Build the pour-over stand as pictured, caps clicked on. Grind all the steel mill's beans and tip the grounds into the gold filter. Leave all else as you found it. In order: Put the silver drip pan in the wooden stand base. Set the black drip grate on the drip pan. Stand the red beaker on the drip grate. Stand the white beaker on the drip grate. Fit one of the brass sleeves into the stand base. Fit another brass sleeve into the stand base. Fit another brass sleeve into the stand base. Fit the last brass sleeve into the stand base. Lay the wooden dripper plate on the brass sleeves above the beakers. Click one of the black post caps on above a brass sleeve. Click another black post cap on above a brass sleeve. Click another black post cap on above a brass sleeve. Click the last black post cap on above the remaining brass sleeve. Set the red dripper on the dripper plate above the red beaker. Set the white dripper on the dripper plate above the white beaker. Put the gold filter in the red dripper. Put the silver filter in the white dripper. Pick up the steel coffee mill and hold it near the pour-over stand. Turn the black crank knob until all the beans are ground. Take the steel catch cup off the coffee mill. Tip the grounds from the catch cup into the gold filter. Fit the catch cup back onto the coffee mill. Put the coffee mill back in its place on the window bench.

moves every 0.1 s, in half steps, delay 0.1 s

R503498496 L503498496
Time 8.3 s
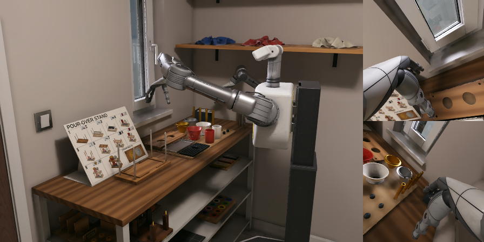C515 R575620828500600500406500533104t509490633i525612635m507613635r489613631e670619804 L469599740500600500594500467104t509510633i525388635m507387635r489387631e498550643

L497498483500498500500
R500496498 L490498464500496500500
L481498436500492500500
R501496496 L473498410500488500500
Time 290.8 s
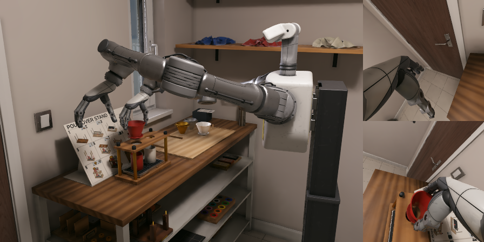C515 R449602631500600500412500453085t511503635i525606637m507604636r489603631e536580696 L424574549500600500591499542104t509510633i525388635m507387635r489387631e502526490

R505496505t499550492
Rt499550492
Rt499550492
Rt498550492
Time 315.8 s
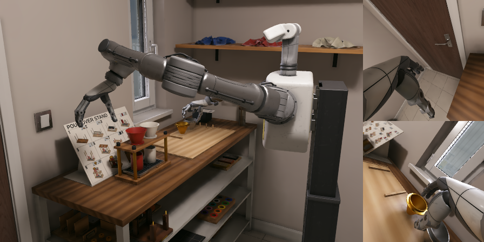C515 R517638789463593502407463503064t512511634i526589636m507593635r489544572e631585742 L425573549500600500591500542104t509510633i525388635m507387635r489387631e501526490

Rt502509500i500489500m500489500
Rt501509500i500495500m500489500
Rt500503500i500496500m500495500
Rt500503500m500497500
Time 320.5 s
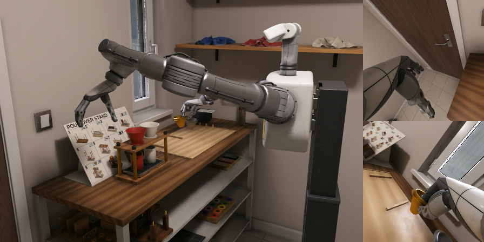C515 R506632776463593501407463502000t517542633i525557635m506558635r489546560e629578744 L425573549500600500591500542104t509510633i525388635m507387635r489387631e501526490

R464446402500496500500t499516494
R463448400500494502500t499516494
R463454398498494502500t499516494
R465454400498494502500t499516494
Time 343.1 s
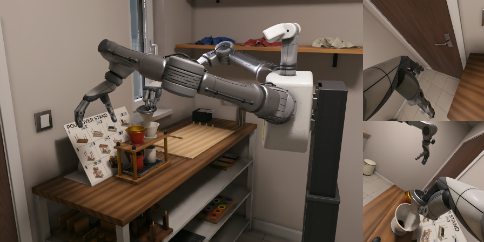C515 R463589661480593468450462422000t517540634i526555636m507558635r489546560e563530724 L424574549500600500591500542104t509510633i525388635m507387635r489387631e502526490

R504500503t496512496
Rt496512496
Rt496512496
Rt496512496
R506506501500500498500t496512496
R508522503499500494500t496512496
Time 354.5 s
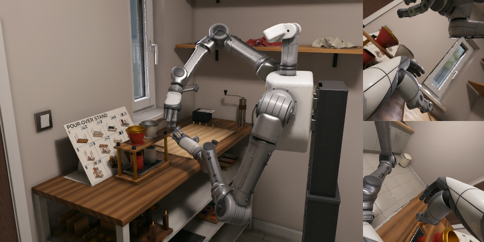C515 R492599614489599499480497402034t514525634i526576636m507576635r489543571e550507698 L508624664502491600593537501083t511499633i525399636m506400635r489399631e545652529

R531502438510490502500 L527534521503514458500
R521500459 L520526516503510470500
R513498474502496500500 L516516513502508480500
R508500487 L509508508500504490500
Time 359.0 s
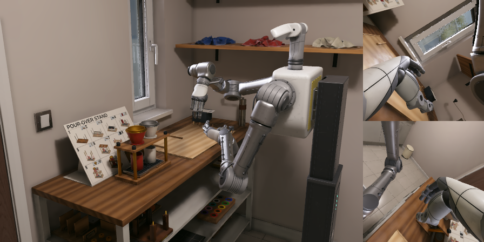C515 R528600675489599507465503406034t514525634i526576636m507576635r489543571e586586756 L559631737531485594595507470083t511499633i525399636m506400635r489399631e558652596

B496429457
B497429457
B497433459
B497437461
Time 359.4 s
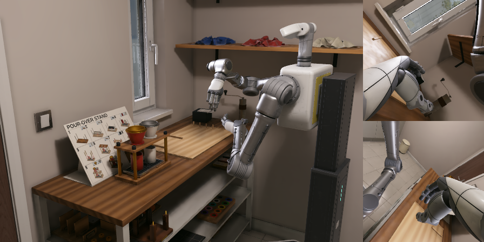C515 R552600713490599509454503411034t514525634i526576636m507576635r489543571e619586785 L591631770542485589591507458083t511499633i525399636m506400635r489399631e572652631

B497442464
B498448468
B498455473
B499463478
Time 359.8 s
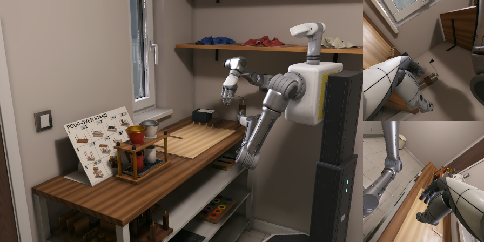C515 R574600740491599509445503416034t514525634i526576636m507576635r489543571e647586805 L618631793551485585586507450083t511499633i525399636m506400635r489399631e585652655

B499471482
B500480488
B500490494
hold
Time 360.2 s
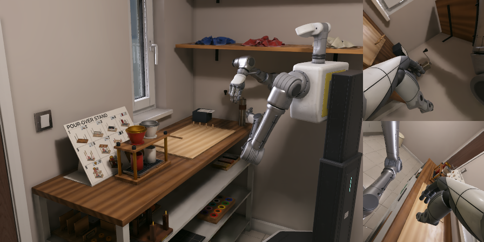C515 R583600750491599510442503418034t514525634i526576636m507576635r489543571e659586812 L629631801554485583584507446083t511499633i525399636m506400635r489399631e592652665

hold
hold
hold
hold
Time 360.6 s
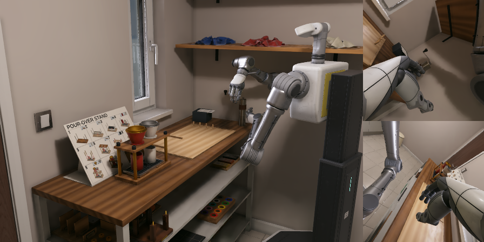C515 R582600749491599510442503418034t514525634i526576636m507576635r489543571e659586812 L628631800554485583584507446083t511499633i525399636m506400635r489399631e591652665

L487498514
L467498529
L447498546
L435498560500498500500
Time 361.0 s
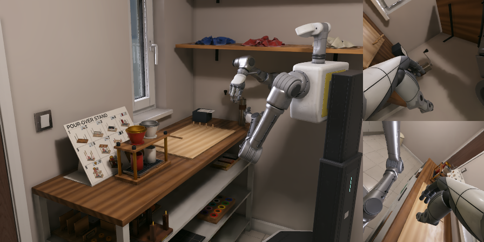C515 R583600749491599510442503418034t514525634i526576636m507576635r489543571e659586812 L622631806554485583584507446083t511499633i525399636m506400635r489399631e588650670

L425496566
L428496564500498502500
L440496554500498502500
L454496541
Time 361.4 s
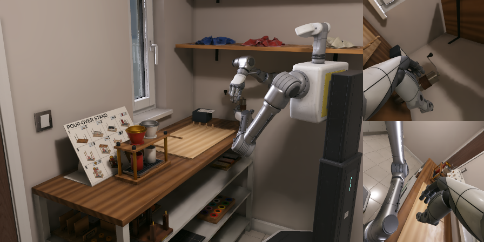C515 R583600749491599510442503418034t514525634i526576636m507576635r489543571e659586812 L608631819553485583585507447083t511499633i525399636m506400635r489399631e583645678

L469496525
L481498515500498500500
L490498508
hold
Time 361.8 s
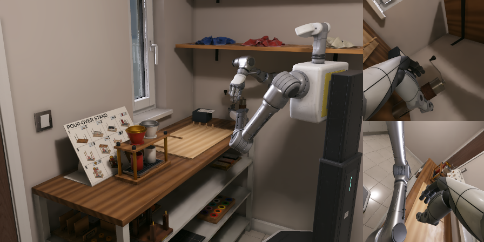C515 R583600749491599510442503418034t514525634i526576636m507576635r489543571e659586812 L602631824553485584585507448083t511499633i525399636m506400635r489399631e581643684

L502498502
L504498503e509502506
L504498501
L504498499
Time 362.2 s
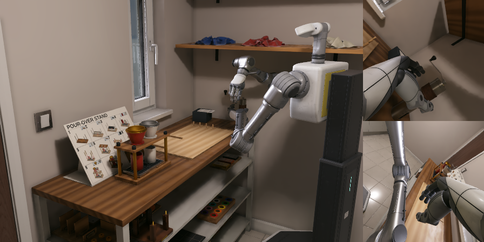C515 R583600749491599510442503418034t514525634i526576636m507576635r489543571e659586812 L602631825553485584585507448083t511499633i525399636m506400635r489399631e582643684

hold
hold
hold
L509498516t501496501i500502500m500504500r500503500
L519498532t500494501i500501500m500501500r500504500
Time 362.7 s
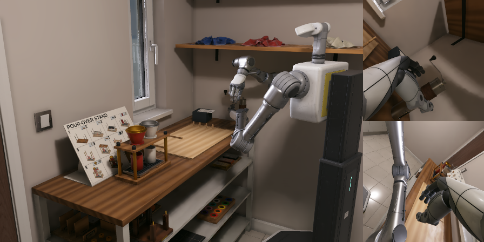C515 R583600749491599510442503418034t514525634i526576636m507576635r489543571e659586812 L603631826553485584585508448082t511498634i525400636m506401635r489399631e582643685

L527500541t501483501i500507501m500504500
L527500543t500499500i500502500m500501500
L527498541t500497500i500502500m500503500
L526498539t499507499i500499499m501500500
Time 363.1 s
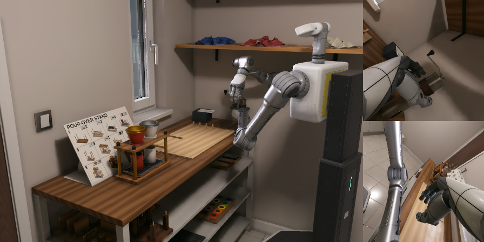C515 R583600749491599510442503418034t514525634i526576636m507576635r489543571e659586812 L607631834553485583585508448070t512490635i525404636m506403635r489402631e587642692

L528498537m500499500
L528496535m500499500
L523496530
L518498524
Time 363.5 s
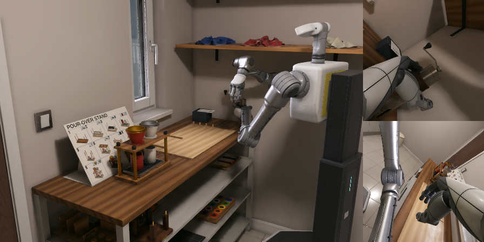C515 R583600749491599510442503418034t514525634i526576636m507576635r489543571e659586812 L613631842553485584585508448075t511495634i525404635m507403635r489402631e594641700

L515500519
L515498517
L512498514
L508496510e501490518
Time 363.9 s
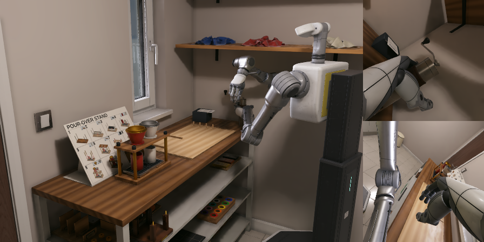C515 R583600749491599510442503418034t514525634i526576636m507576635r489543571e659586812 L616631847553485584585508448075t511495634i525403635m507403635r489402631e600640706

L503496505
hold
hold
L503498496t500498500i500502500m500502500r500502500
Lt501495500i500506500m500505500r500505500
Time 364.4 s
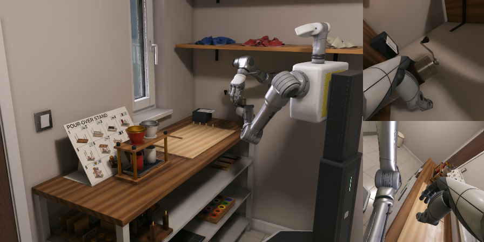C515 R583600749491599510442503418034t514525634i526576636m507576635r489543571e659586812 L616631848553485584585507448075t511495634i525404635m507403635r489403631e599639707

Lt501495500m500505500r500505500
Lt501495500i500506500m500505500r500505500
Lt501495500i500505500m500505500r500505500
Lt501495500i500505500m500505500r500505500
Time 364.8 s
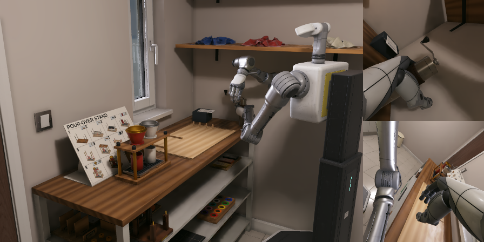C515 R583600749491599510442503418034t514525634i526576636m507576635r489543571e659586812 L616631848553485584585508448063t512489634i525411635m507409635r489409631e599639707

Lt501496500i500505500m500505500r500505500
Lt501496500i500505500m500505500r500505500
Lt501496500i500505500m500505500r500505500
Lt501496500i500505500m500505500r500505500
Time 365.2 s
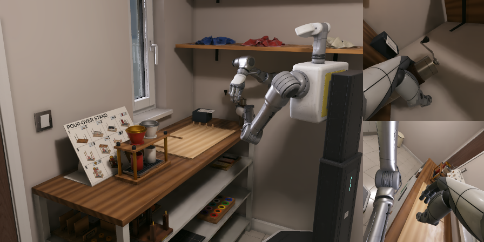C515 R583600749491599510442503418034t514525634i526576636m507576635r489543571e659586812 L616631848553485584585508448051t513483634i525417635m506416635r489415631e599639707

Lt501496500i500505500m500505500r500505500
Li500505500m500505500r500505500
Lt501497500i500505500m500505500r500505500
Lt500497500i500499500m500505500r500505500
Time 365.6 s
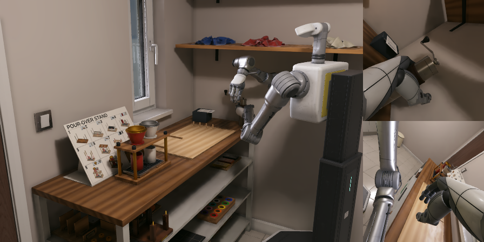C515 R583600749491599510442503418034t514525634i526576636m507576635r489543571e659586812 L616631848553485584585508448040t514479634i525423635m506422635r489422631e599639707

Lt501497500i500498500m500505500r500505500
Lt501497500m500505500r500505500
Lt501496500m500505500r500505500
Lm500505500r500505500
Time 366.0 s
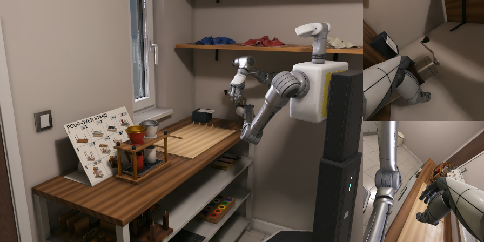C515 R583600749491599510442503418034t514525634i526576636m507576635r489543571e659586812 L616631848553485584585507448034t514475634i525422635m506429635r489428631e599639707

Lt500497501m500505500r500505500
Lt500497501m500505500r500505500
Lt501496500m500505500r500505500
Lt501494500m500505500r500505500
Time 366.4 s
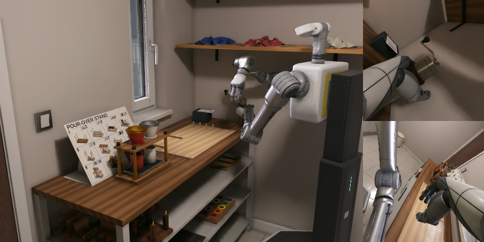C515 R583600749491599510442503418034t514525634i526576636m507576635r489543571e659586812 L616631848553485584585507448026t515471635i525422635m506435635r489435631e599639707

Lt501494500m500505500r500505500
Lt501495500m500505500r500505500
Lt501495500m500506500r500505500
Lt501495500r500504500
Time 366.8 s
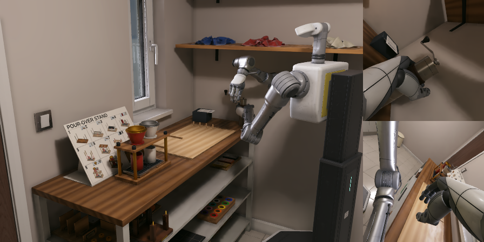C515 R583600749491599510442503418034t514525634i526576636m507576635r489543571e659586812 L616631848553485584585507448018t516465634i525422635m506441636r489440632e599639707

Lt500499500m500501500r500498500
Lt502483494i499511498m500504497r500495500
Lt504466483i498522494m499509494
Lt506458474i498527490m499513491
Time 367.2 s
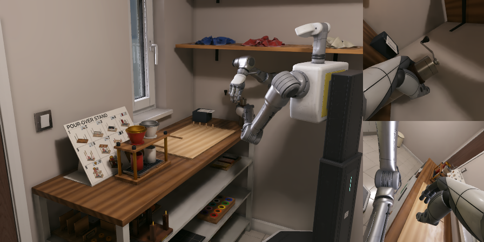C515 R583600749491599510442503418034t514525634i526576636m507576635r489543571e659586812 L616631848553485584585508448002t518455632i524428634m506446634r489440632e599639707

Lt503468481i498519493m499513493r500501499
Lt501475486i499514495m500508496r500503499
Lt501476487m500504499r500503498
Lt501474485
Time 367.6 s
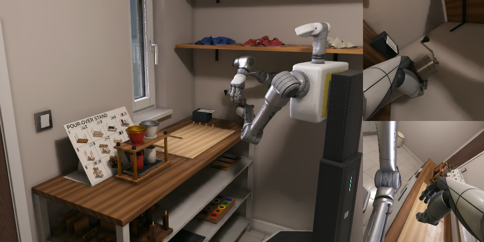C515 R583600749491599510442503418034t514525634i526576636m507576635r489543571e659586812 L616631848553485584585507448000t519448628i524436631m506453630r489441631e599639707

Lt500474485
Lt500474485r500503499
Lt500475486
Lt499475486
L501494496t499475486r500498501
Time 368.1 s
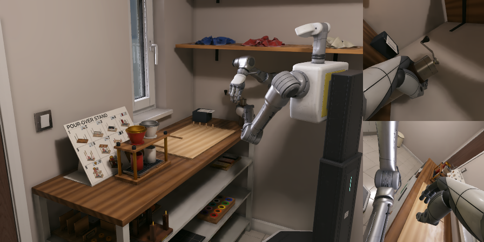C515 R583600749491599510442503418034t514525634i526576636m507576635r489543571e659586812 L616631848553485584585507448000t519448628i525437631m505453630r489444629e599639707

Lt499475486
Lt499475486
L500496498t498475486
Lt498475486
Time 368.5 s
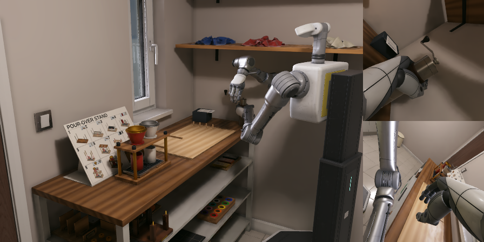C515 R583600749491599510442503418034t514525634i526576636m507576635r489543571e659586812 L616631848552485584585507448000t519448628i525437631m505453630r489442630e599639707

Lt499480491i499504499m500503498
Lt502471488i501485503m501489506r500496502
Lt506458481i504446499m500449514r499472505
Lt510450474i506427483m497406497r495432497
Lt510452472i504436471m500410478r493419480
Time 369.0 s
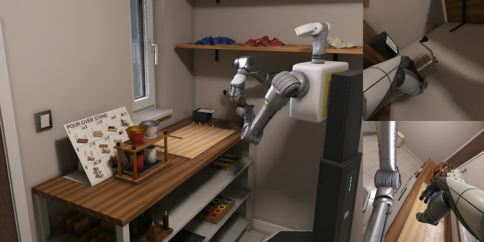C515 R583600749491599510442503418034t514525634i526576636m507576635r489543571e659586812 L616631848552484584585507448022t520443631i527394633m505415643r488422635e599639707

Lt510454471i501467477m501443472r494439472
Lt510455469i499489490m502472476r496469476
Lt508462477i500503503m500492492r499490491
Lt506473483i498551527m500519513r500506505
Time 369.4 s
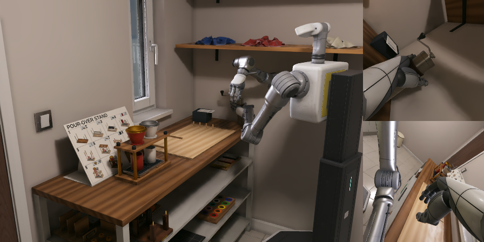C515 R583600749491599510442503418034t514525634i526576636m507576635r489543571e659586812 L616631848552484584585507448082t521436630i528342600m505335611r481345607e599639707

Lt505477481i495600512m500583523r503556526
Lt504487481i495603465m501615483r507604501
Lt503490483i496563444m501588442r507598448
Lt504486483m501536444r504553437
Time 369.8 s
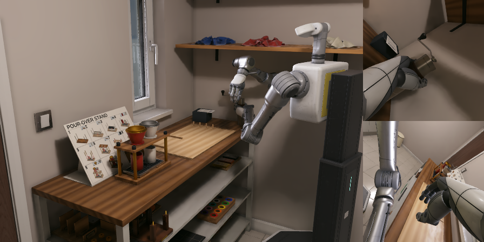C515 R583600749491599510442503418034t514525634i526576636m507576635r489543571e659586812 L616631848553484584585507448000t520441629i524432613m505422630r485408630e599639707

Lt503489489i499509463m500505469r501509460
Lt503487490i499502463m500499470r501499472
Lt504485488i500500462m500496469r501496471
Lt504481487i500498460m500494467r501494470
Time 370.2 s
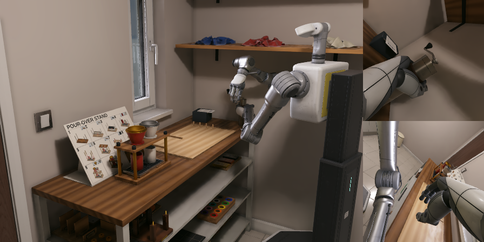C515 R583600749491599510442503418034t514525634i526576636m507576635r489543571e659586812 L617630848553485584585507448000t520450622i522453600m506461596r489463588e599639707

Lt506471483i500498459m500493467r501494469
Li500498458m500492467r501494468
Lt508464480i499499457m500492466r501494467
Lt507466485i499499456r501493466
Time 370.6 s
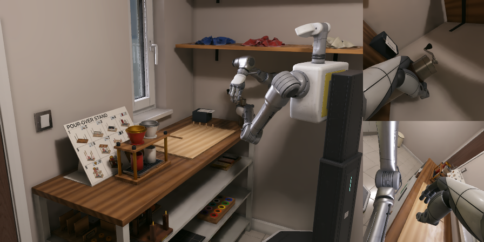C515 R583600749491599510442503418034t514525634i526576636m507576635r489543571e659586812 L616631848553485584585508448000t519455619i522454600m506461596r489464587e598639707

Lt507465485m500492465r502493465
Lt507463484m500492464r502493466
Lt508461481r502491464
Lt509456475m500492463
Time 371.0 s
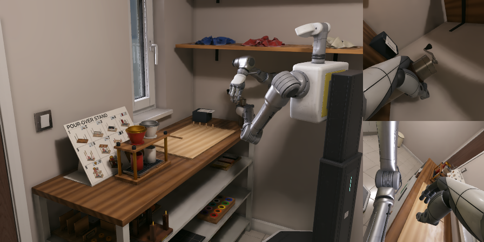C515 R583600749491599510442503418034t514525634i526576636m507576635r489543571e659586812 L616631848553485584585508448000t519457622i522454600m506462595r489465587e598639707

Lt509459478r502493465
Lt509456476
Lt509460479m500492463r502492466
Lt509457476r503492466
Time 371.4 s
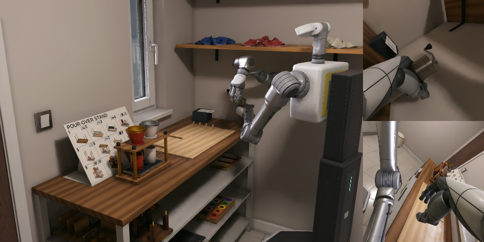C515 R583600749491599510442503418034t514525634i526576636m507576635r489543571e659586812 L616631848553485584585508448000t519456621i522454600m506462595r490465587e599639707

Lt509459479
Lt509457476
Lt509460479
Lt509457476
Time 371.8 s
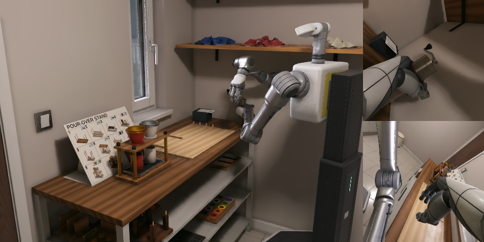C515 R583600749491599510442503418034t514525634i526576636m507576635r489543571e659586812 L616631848553485584585508448000t519456620i522454600m506462595r490465587e598639707

Lt509460479i498499456
Lt509457477
R498500487498496498500 L499488496t508460479
R497504471497492493500 L499468496t509457477
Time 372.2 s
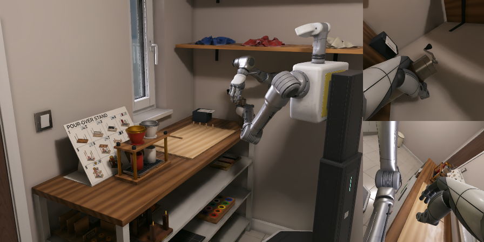C515 R583600749491599510442503418034t514525634i526576636m507576635r489543571e659586812 L616631848553485584585508448000t519456620i522454600m506462595r490465587e598639707

R494506456496488487500 L499450492t509460479
R493506448495484485500 L499446484t509457477i499499456
R494506456494486487500 L494452462t509460479
R495504469495492491500 L489466437500498500500t509457476m499491463
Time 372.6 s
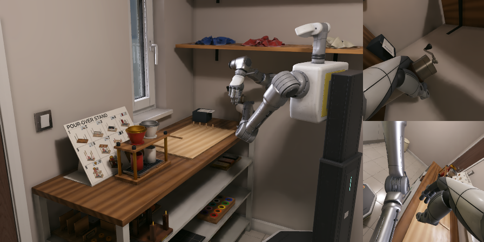C515 R582601741500600506451505413034t514525634i526576636m507576635r489543571e651586806 L616622846552485584585507448000t519456620i522454600m506462595r490465587e588635706

R499502482497496495500 L485478414t509460479
R502500488 L484484398500498502500t509457477e430502425
L483490391500498502500t508460479e431498419
L481494391500498500500t509457477e449504412
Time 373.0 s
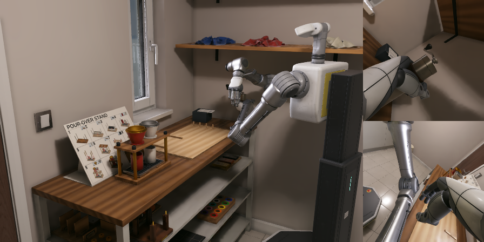C515 R581602737503600504454505412034t514525634i526576636m507576635r489543571e649586805 L612618828550485585587507450000t519456620i522454600m505463595r490465587e575636690

L481496391500498500500t509460479m500493462e462510406
L481498391t509457477e469510401
L481498391500498500500t509460479e475508398
L481498391500498500500t509457476m500490461e480504395
